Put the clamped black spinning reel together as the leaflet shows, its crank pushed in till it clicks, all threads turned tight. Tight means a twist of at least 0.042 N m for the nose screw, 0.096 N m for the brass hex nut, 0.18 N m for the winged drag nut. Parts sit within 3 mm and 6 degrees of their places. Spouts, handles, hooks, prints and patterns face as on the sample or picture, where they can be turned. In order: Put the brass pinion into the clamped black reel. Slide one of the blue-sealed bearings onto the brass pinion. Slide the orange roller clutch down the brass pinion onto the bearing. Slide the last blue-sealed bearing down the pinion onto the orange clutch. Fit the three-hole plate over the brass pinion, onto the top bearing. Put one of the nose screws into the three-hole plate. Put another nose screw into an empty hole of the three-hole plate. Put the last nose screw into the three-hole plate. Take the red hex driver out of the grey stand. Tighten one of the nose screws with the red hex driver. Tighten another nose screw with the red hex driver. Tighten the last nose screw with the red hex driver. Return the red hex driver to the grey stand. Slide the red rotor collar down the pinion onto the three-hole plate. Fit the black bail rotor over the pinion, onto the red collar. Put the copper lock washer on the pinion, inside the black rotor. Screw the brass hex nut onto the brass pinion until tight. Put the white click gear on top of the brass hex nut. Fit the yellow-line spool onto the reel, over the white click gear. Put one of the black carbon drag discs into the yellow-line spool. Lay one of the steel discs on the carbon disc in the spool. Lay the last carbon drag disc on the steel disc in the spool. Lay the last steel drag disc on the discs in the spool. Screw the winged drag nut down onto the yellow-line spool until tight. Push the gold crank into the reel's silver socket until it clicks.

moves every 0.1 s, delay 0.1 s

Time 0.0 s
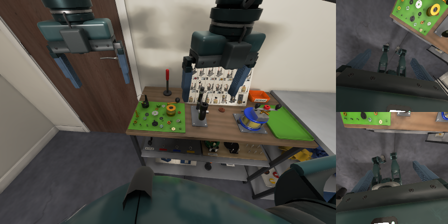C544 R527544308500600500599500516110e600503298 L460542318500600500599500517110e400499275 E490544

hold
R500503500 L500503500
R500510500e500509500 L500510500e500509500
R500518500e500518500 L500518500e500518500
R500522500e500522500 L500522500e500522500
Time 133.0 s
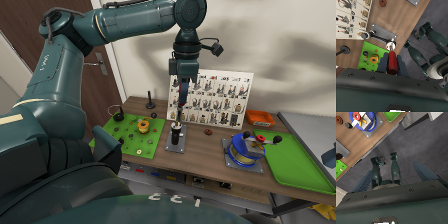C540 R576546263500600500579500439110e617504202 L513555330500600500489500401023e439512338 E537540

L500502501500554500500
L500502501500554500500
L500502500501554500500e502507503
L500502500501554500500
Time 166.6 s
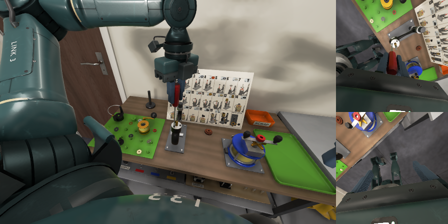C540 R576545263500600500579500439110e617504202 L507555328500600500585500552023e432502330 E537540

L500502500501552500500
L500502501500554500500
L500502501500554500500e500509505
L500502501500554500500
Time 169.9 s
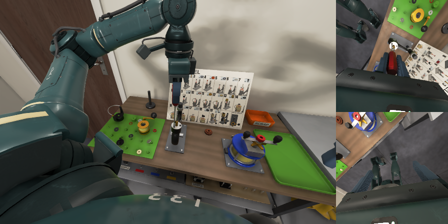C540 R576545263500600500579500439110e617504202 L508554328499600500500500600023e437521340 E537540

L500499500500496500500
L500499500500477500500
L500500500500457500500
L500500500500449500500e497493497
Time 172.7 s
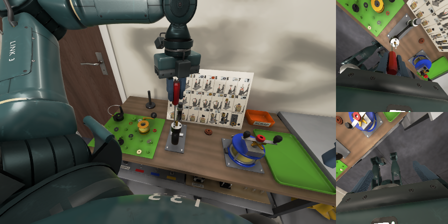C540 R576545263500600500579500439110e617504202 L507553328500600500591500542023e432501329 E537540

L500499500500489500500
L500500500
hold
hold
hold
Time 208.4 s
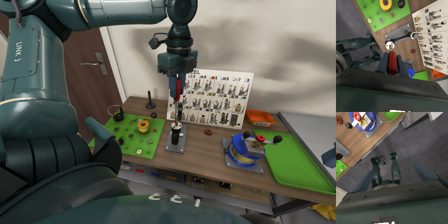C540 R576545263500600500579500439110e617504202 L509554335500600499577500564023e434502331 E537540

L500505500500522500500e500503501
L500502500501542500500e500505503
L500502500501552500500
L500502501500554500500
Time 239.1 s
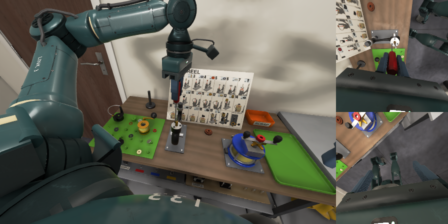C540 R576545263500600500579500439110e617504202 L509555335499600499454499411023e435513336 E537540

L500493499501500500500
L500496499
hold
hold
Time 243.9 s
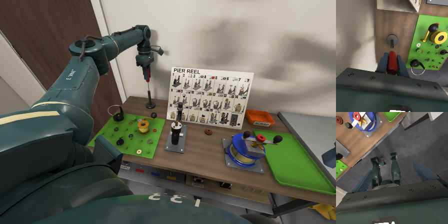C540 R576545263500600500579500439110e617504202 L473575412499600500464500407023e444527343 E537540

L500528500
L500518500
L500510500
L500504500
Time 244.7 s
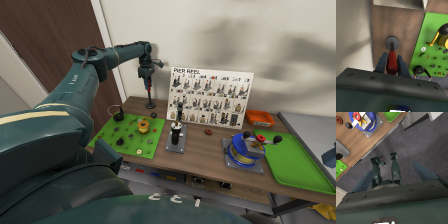C540 R576545263500600500579500439110e617504202 L473589412500600500465500406032e442532344 E537540

hold
hold
L500487500
L500472500
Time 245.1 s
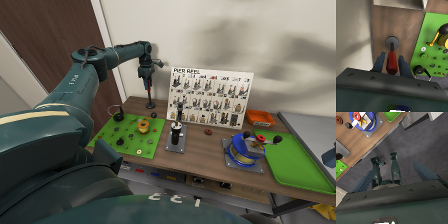C540 R576545263500600500579500439110e617504202 L473589412500600500465500406037e442532344 E537540

L500463499
L502461496500501500500
L509468484500505500500
L516479471500509500493e479487492
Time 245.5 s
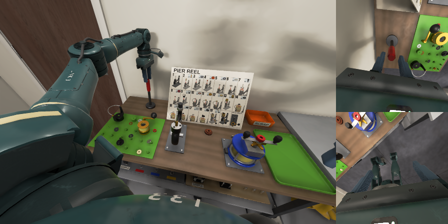C540 R576545263500600500579500439110e617504202 L473574412500600500465500407037e443527343 E537540

L521490462500513500500
L524497456499515500500
L525500455499516500500
L524501456499515500500
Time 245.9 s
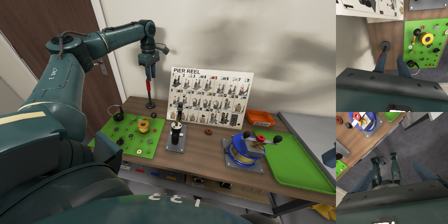C540 R576545263500600500579500439110e617504202 L481568396500600501448500414030e433524339 E537540

L519501464499512499500
L514501475499509499500e496497498
L508500488499505500500
L503500496
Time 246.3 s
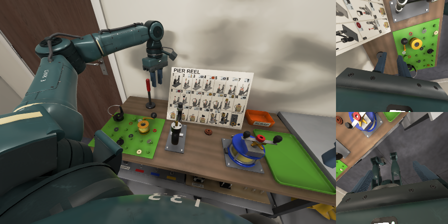C540 R576545263500600500579500439110e617504202 L490568380500600500433500426030e428524338 E537540

hold
hold
B500500501
B501497509
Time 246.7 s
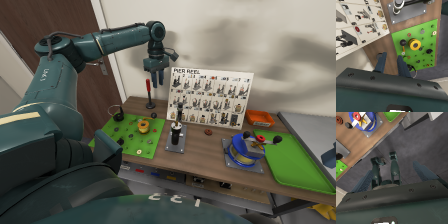C540 R576546263500600500579500439110e617504202 L490568379500600500432500426030e429524338 E537540

B503491525
B505484542
L500500500 B507480555
B508478562
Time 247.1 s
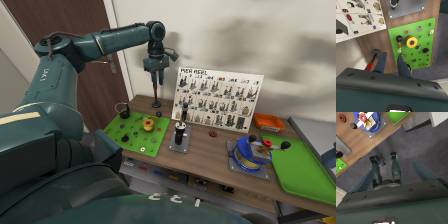C540 R576546263500600500579500439110e616504200 L490569379500600500432500426030e430524340 E537540

B508478564
B507479560
B506482549
B505487535
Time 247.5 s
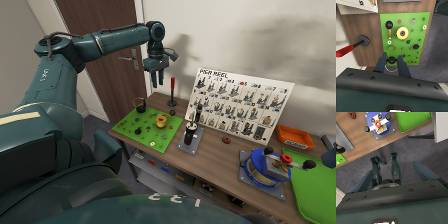C540 R576546263500600500579500439110e616504201 L490569380500600500432500426030e430524339 E537540

B502493519
hold
hold
hold
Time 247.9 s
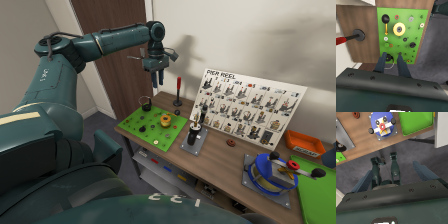C540 R576546263500600500579500439110e617504203 L490568380500600500432500426030e428524338 E537540

hold
hold
L501501499
L507509494500501500500
L514519488500502500500
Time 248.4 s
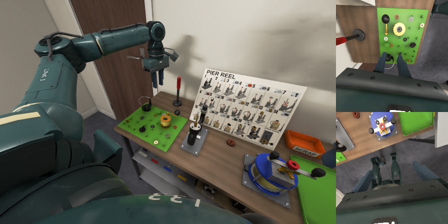C540 R576546263500600500579500439110e617504202 L490569379500600500432500426030e429524338 E537540

L519527483500503500500
L523532480500504500500
L525534478500504500500
L526535477500505500500e513505506
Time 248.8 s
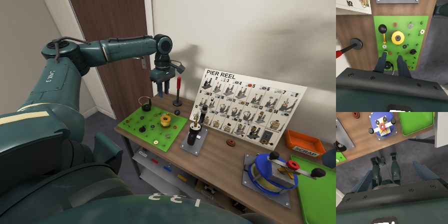C540 R576546263500600500579500439110e617504202 L498580372500600500429500430030e431527339 E537540

L525535478500505500500e515504506
L523535480500504499500
L517539485500504499500
L510541491500504500500
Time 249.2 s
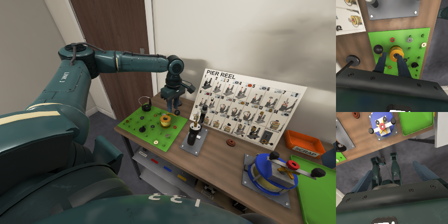C540 R576546263500600500579500439110e617504202 L509595362500600500424500435030e437530342 E537540

L504535496
L501524499
L500512501
hold
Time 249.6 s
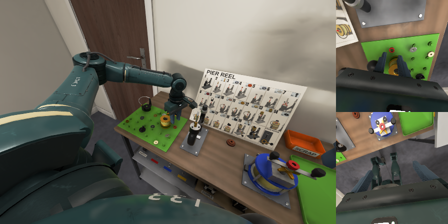C540 R576546263500600500579500439110e617504202 L512610360500600500422500437030e441535344 E537540

L500500500500501500500
hold
hold
hold
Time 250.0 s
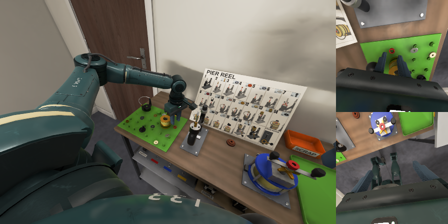C540 R576546263500600500579500439110e617504202 L512611360500600500421500438030e441536344 E537540

hold
L500508500e501499500
L500517501
L500520501
L500519500
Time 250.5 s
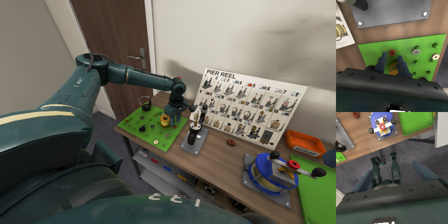C540 R576545263500600500579500439110e617504202 L512615360500600500422500438030e442536344 E537540

L500514500
L500509500
L500505500
hold
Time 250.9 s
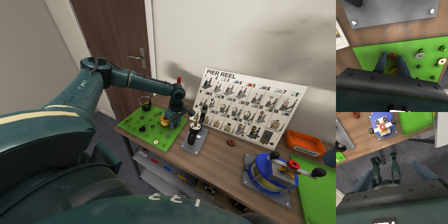C540 R576545263500600500579500439110e617504202 L512621360500600500422499438030e443538345 E537540

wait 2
L500499500500500500470
hold
L500500500
hold
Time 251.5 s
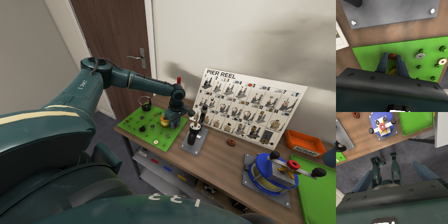C540 R576545263500600500579500439110e617504202 L512621360500600500422500438019e444539345 E537540

hold
hold
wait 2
L500488499
L501474497
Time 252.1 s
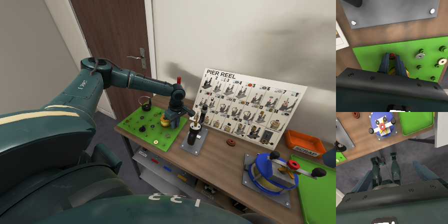C540 R576545263500600500579500439110e617504202 L511621360499600500422499438017e443539345 E537540

L505463492
L508459486e498481498
L510457483e501479498
L510456482e502481498
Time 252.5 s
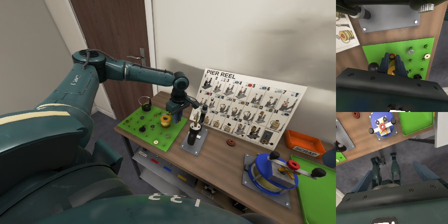C540 R576545263500600500579500439110e617504202 L514605356500600500422500438017e442533344 E537540

L510456482e504483498
L511457482e506483498
L511456482e507481497
L511455482e507479496
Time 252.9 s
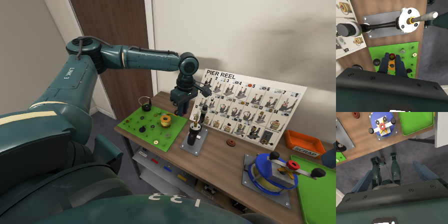C540 R576546263500600500579500439110e617504202 L519585348500600500422500438017e443525343 E537540

L510456481
L511458480
L515468475
L518480470
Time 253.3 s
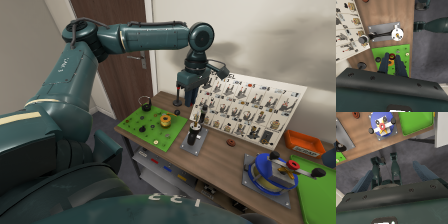C540 R576545263500600500579500439110e617504202 L523566339500600500422500438017e448516341 E537540

L514495476
L508507485e508497500
L504509494e503499500
hold
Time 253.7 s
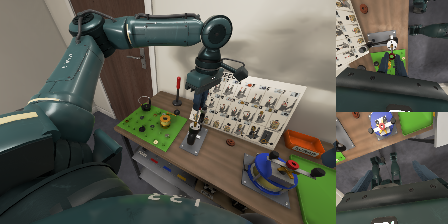C540 R576546263500600500579500439110e617504202 L529565330499600500422499438017e454513340 E537540

L500500500
hold
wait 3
L500507500
L500515500500499499500
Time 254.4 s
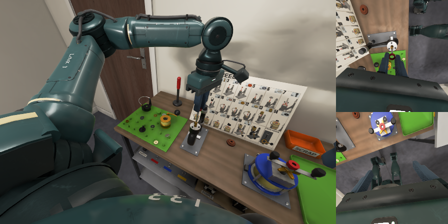C540 R576546263500600500579500439110e617504202 L529565330499600500422500438017e455513340 E537540

L500522500
L500525500
L501524500
L500519500
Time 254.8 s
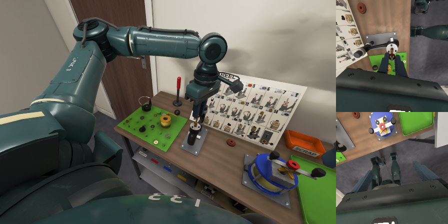C540 R576545263500600500579500439110e617504202 L529574330500600500422500437017e454517342 E537540

L500511500
hold
hold
hold
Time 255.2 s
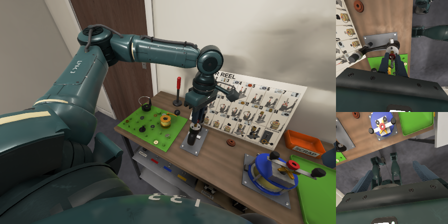C540 R576546263500600500579500439110e617504202 L529579330500600500422500437017e455519343 E537540

L500500500
L500501500500501501500
L500503500e502496499
L500504500e501499500
L500504500e500502501
L499506500e499503501
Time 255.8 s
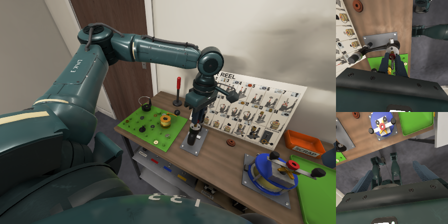C540 R576546263500600500579500439110e617504202 L529580330499600500421500438017e455519343 E537540

L500506500e500501500
L500505500
L500505500
L500506500
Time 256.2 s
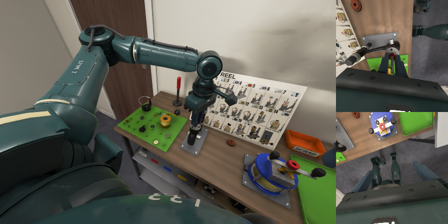C540 R576545263500600500579500439110e617504202 L529583330499600500422499438017e455519343 E537540

L500505500
L500505500
L500504500
L500502500
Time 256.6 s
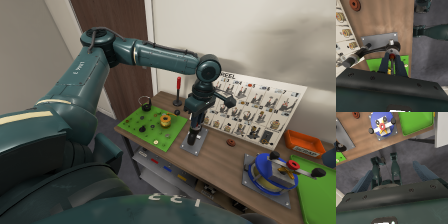C540 R576545263500600500579500439110e617504202 L529585330499600500422500438017e455520343 E537540

hold
hold
L500501500500500500510
L500501500500500500509
hold
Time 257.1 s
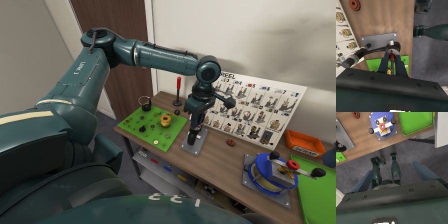C540 R576545263500600500579500439110e617504202 L529585330500600500422500438023e456521343 E537540

hold
L500493499
L500479499
L500466500
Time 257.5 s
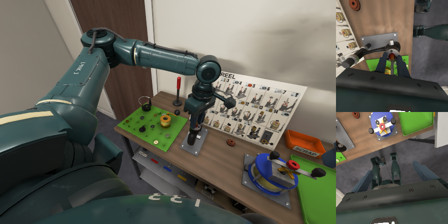C540 R576545263500600500579500439110e617504202 L529584330499600500422499438026e456520343 E537540

L499460501
L492467509500499500540e490487495
L480483523500497500540e478497497
L471499533499496500540e470508499
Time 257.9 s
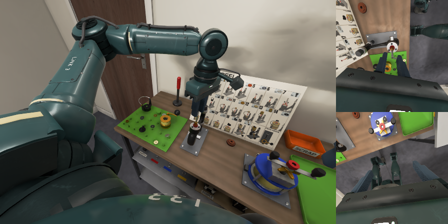C540 R576546263500600500579500439110e617504202 L527569331500600500422500438030e453515341 E537540

L468510538500495500540e469514499
L466515539500495500540e469515497
L466516539500495500540
L466515539501494500535
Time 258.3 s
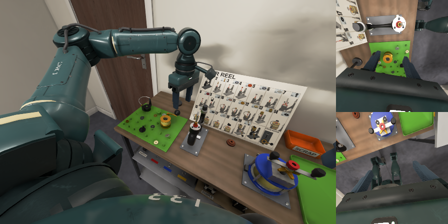C540 R576546263500600500579500439110e617504202 L514572347500600499426499432066e439520340 E537540

L466516538501494501500
L467516539500495500500
L467516539500495500500e483510495
L467515538501494500500e488506496
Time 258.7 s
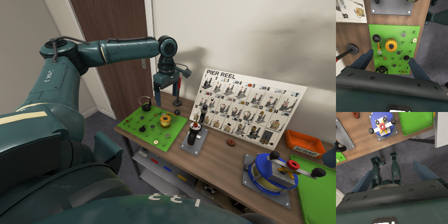C540 R576545263500600500579500439110e617504202 L499579365500600499432499426101e429527339 E537540

L467515538501494500500e489507496
L466515539500495500500e493508498
L466515538500495500500e496507499
L467516538501494500500e500506501
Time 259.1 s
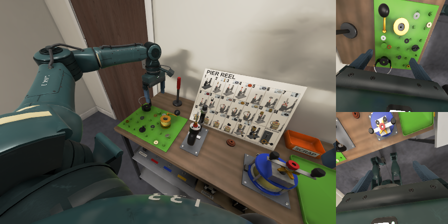C540 R576546263500600500579500439110e617504202 L484586382500600499439500421101e424530337 E537540

L468515538501494500500
L473515532501496501500
L482517521501498501500
L492513511501499500500
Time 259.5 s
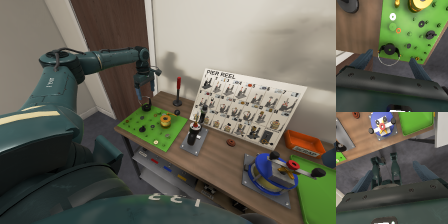C540 R576545263500600500579500439110e617504202 L470593398500600499445500416101e425533338 E537540

L498506504
hold
hold
L500500500
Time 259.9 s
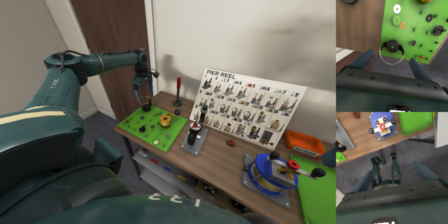C540 R576546263500600500579500439110e617504202 L468596401500600500446500416101e426534339 E537540

hold
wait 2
L500510499499499500500
L500520498
L500524499500499500500
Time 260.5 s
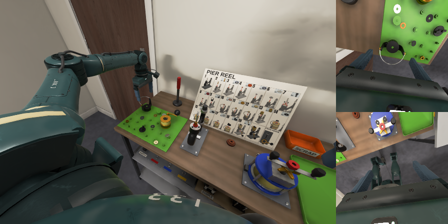C540 R576546263500600500579500439110e617504202 L468598401500600500447500415101e426535339 E537540

L500523499
L500517500
L500511500
L500505500
